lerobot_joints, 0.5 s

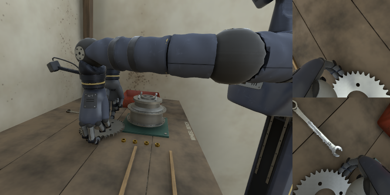R joints 94 10 -107 52 109 -81 137, 648 -35 37, 3 64 -77, -16 -75 -64, 61, tips 15 9 124, 23 85 125, 6 85 125, -10 40 66, -21 39 59. L joints 86 10 -88 42 90 -91 114, 662 73 37, -15 -62 -77, -6 -77 63, 61, tips 15 -9 125, 24 -85 125, 6 -86 125, -10 -40 66, -21 -39 60. Torso joints 638. Base. Camera 572 515 246, -12 -96 -23, -99 11 8
{"right_j1.pos": 93.9, "right_j2.pos": 9.8, "right_j3.pos": -107.0, "right_j4.pos": 51.6, "right_j5.pos": 108.8, "right_j6.pos": -80.8, "right_j7.pos": 137.1, "right_grip.pos": 64, "right_thumb_x.pos": 15.1, "right_thumb_y.pos": 9.0, "right_thumb_z.pos": 124.3, "right_index_x.pos": 23.5, "right_index_y.pos": 85.1, "right_index_z.pos": 124.9, "right_middle_x.pos": 6.0, "right_middle_y.pos": 85.2, "right_middle_z.pos": 125.4, "right_ring_x.pos": -9.6, "right_ring_y.pos": 39.9, "right_ring_z.pos": 65.6, "right_little_x.pos": -21.2, "right_little_y.pos": 38.7, "right_little_z.pos": 59.3, "left_j1.pos": 86.0, "left_j2.pos": 10.0, "left_j3.pos": -87.8, "left_j4.pos": 42.2, "left_j5.pos": 90.3, "left_j6.pos": -91.4, "left_j7.pos": 114.4, "left_grip.pos": 64, "left_thumb_x.pos": 15.4, "left_thumb_y.pos": -9.2, "left_thumb_z.pos": 124.6, "left_index_x.pos": 23.7, "left_index_y.pos": -84.9, "left_index_z.pos": 125.1, "left_middle_x.pos": 6.3, "left_middle_y.pos": -86.4, "left_middle_z.pos": 125.3, "left_ring_x.pos": -9.9, "left_ring_y.pos": -40.2, "left_ring_z.pos": 66.4, "left_little_x.pos": -21.2, "left_little_y.pos": -39.4, "left_little_z.pos": 60.1, "t1.pos": 637.7, "forward.pos": 0.0, "left.pos": 0.0, "turn_left.pos": 0.0}

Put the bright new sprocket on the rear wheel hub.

{"right_j1.pos": 93.5, "right_j2.pos": 7.5, "right_j3.pos": -106.4, "right_j4.pos": 48.5, "right_j5.pos": 109.1, "right_j6.pos": -81.7, "right_j7.pos": 136.5, "right_grip.pos": 53, "right_thumb_x.pos": 15.0, "right_thumb_y.pos": 8.5, "right_thumb_z.pos": 124.3, "right_index_x.pos": 23.5, "right_index_y.pos": 84.0, "right_index_z.pos": 126.1, "right_middle_x.pos": 7.0, "right_middle_y.pos": 83.8, "right_middle_z.pos": 125.5, "right_ring_x.pos": -9.6, "right_ring_y.pos": 40.0, "right_ring_z.pos": 65.5, "right_little_x.pos": -20.8, "right_little_y.pos": 38.7, "right_little_z.pos": 60.0, "left_j1.pos": 86.2, "left_j2.pos": 8.5, "left_j3.pos": -87.5, "left_j4.pos": 40.8, "left_j5.pos": 90.5, "left_j6.pos": -91.6, "left_j7.pos": 114.3, "left_grip.pos": 53, "left_thumb_x.pos": 15.3, "left_thumb_y.pos": -9.3, "left_thumb_z.pos": 124.6, "left_index_x.pos": 23.8, "left_index_y.pos": -83.6, "left_index_z.pos": 125.9, "left_middle_x.pos": 6.4, "left_middle_y.pos": -82.7, "left_middle_z.pos": 125.2, "left_ring_x.pos": -9.9, "left_ring_y.pos": -40.2, "left_ring_z.pos": 66.5, "left_little_x.pos": -21.4, "left_little_y.pos": -39.4, "left_little_z.pos": 59.7, "t1.pos": 637.3, "forward.pos": 0.0, "left.pos": 0.0, "turn_left.pos": 0.0}
